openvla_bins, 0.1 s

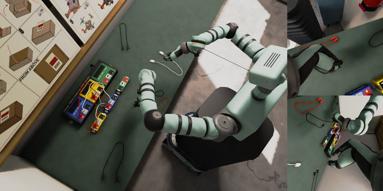R 132 -226 1312, -53 -14 84, -68 66 -32, 10, tips 12 23 105, 13 56 106, 6 36 62. L -37 51 1303, -70 48 53, -71 -55 -44, 2, tips 13 -29 104, 13 -50 105, 6 -38 53. Base. Camera 1333, 8 -37 -93

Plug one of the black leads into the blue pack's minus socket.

128 128 128 128 128 128 34 128 128 128 128 128 128 128 128 128 124 125 127 139 124 123 2 128 128 128 128 128 128 128 128 128 128 128 128
